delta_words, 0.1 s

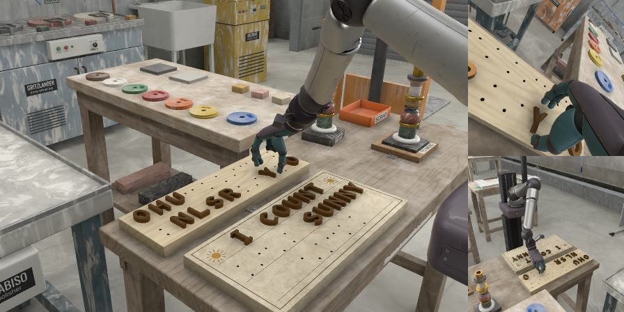R 99 539 1094, 0 100 0, -74 0 67, 55, tips 15 12 125, 24 81 126, 6 82 126, -10 40 66, -21 39 60. Base. Camera 601, 0 43 90, 100 -1 0

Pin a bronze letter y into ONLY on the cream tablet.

R left 1 down 11 tipaway 0t500500500i500500500m500501500r500500500l501500499 B500500500
